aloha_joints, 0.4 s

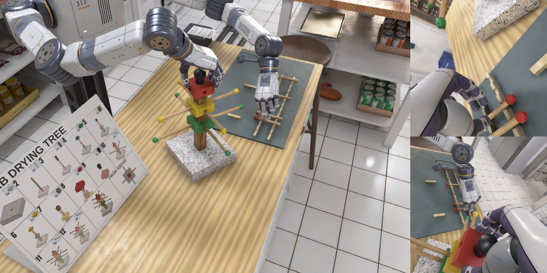R joints 90 13 -54 50 91 -88 -27, 667 -41 297, -11 5 -99, 40 92 0, 54, tips 16 13 124, 21 81 125, 4 82 126, -13 83 122, -28 77 109. L joints 74 34 -74 57 96 -52 -62, 742 220 60, 31 11 -94, -35 94 0, 14, tips 15 -33 124, 24 -62 126, 6 -61 125, -10 -40 66, -22 -39 59. Torso joints 696. Base. Camera 1229 -622 882, -48 52 -70, 73 68 1
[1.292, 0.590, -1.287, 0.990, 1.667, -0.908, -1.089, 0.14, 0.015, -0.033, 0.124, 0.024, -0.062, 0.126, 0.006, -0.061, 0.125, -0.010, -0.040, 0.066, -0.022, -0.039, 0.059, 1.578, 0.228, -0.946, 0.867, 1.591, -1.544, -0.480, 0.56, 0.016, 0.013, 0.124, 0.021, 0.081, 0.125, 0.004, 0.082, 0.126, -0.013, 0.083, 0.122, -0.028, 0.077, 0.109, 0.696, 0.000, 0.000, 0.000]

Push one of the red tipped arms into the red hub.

[1.262, 0.566, -1.279, 0.944, 1.673, -0.898, -1.125, 0.14, 0.015, -0.033, 0.124, 0.024, -0.062, 0.125, 0.006, -0.061, 0.125, -0.010, -0.040, 0.066, -0.021, -0.039, 0.059, 1.575, 0.228, -0.946, 0.866, 1.589, -1.539, -0.480, 0.41, 0.017, 0.048, 0.116, 0.020, 0.061, 0.122, 0.004, 0.071, 0.123, -0.013, 0.079, 0.121, -0.028, 0.077, 0.109, 0.696, 0.000, 0.000, 0.000]
